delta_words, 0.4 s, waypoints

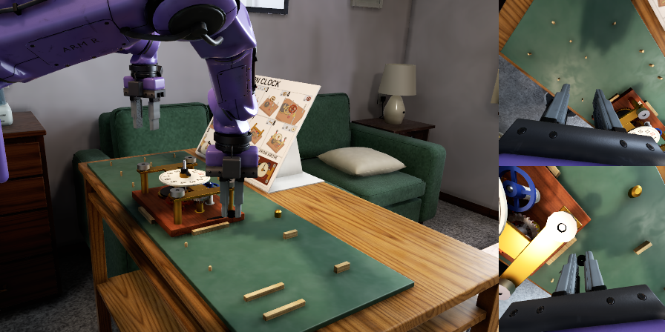R -26 323 753, 0 100 0, 100 0 0, 14. L -265 232 1089, 0 100 0, 93 0 -38, 40. Base. Camera 1179, 1 30 95, 100 -3 0

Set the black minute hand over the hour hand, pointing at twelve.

R left 22 up 57 away 24 cw 36 close 14 L right 0 B500500500
